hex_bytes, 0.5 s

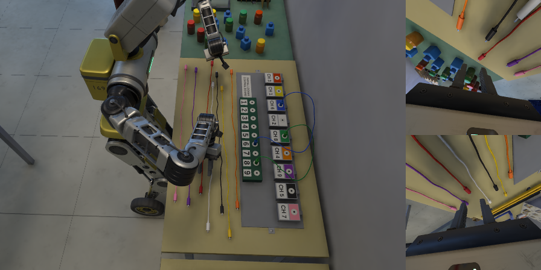R 12 1107 520, -3 84 -55, 91 -21 -36, 31. L 73 1106 1144, 6 83 55, -95 22 -23, 31. Base. Camera 1205, 0 85 53, 100 0 0

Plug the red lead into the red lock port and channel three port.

8787399EF7DF56247BB8F8379099FB836579BB3B8F800800800
